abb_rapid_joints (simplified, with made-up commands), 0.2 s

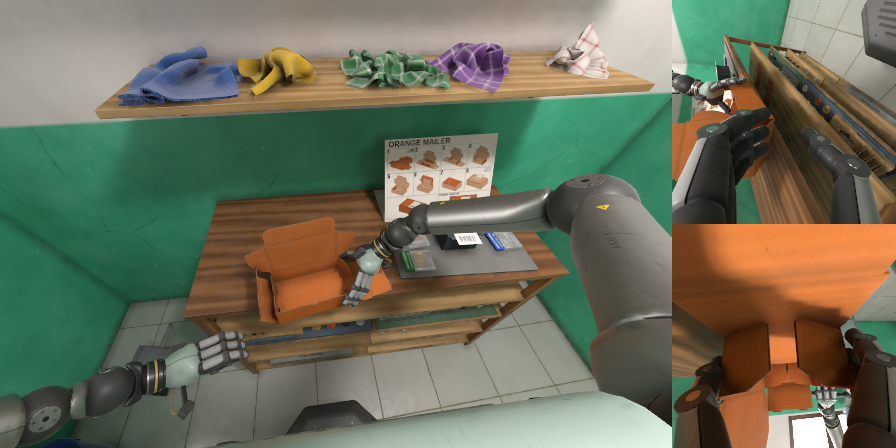R joints 83 38 -123 89 -22 28 -43, 502 -72 836, -13 69 -71, -99 -17 1, 126, tips 0 -74 143, 23 75 145, 0 73 145, -23 79 143. L joints 56 84 -120 120 6 18 38, 327 214 848, 31 -80 -51, -20 47 -86, 36, tips 0 29 147, 23 -24 147, 0 -25 147, -23 -25 147. Torso joints 780. Base. Head -7 48. Camera 132 -8 1505, 66 -8 -74, -12 -99 0
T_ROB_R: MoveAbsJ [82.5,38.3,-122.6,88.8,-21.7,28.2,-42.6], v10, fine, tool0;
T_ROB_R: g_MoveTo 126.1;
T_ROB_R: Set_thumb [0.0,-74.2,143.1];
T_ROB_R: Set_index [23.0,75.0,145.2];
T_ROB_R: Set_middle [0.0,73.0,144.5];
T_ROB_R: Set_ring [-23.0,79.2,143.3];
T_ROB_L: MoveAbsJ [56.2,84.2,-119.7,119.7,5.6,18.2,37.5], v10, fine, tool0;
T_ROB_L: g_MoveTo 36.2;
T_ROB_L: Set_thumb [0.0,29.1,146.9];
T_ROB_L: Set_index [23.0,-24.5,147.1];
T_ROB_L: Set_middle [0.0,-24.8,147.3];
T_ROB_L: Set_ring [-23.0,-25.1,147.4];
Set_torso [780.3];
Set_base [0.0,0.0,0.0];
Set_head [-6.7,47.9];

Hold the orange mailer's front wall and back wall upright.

T_ROB_R: MoveAbsJ [82.4,38.4,-122.7,88.9,-21.5,27.7,-42.9], v10, fine, tool0;
T_ROB_R: g_MoveTo 114.6;
T_ROB_R: Set_thumb [0.0,-60.8,147.3];
T_ROB_R: Set_index [23.0,75.4,145.3];
T_ROB_R: Set_middle [0.0,56.0,148.5];
T_ROB_R: Set_ring [-23.0,73.3,146.3];
T_ROB_L: g_MoveTo 29.8;
T_ROB_L: Set_thumb [0.0,24.9,144.7];
T_ROB_L: Set_index [23.0,-23.6,146.8];
T_ROB_L: Set_middle [0.0,-23.0,146.6];
T_ROB_L: Set_ring [-23.0,-23.0,146.8];
Set_base [0.0,0.1,0.0];
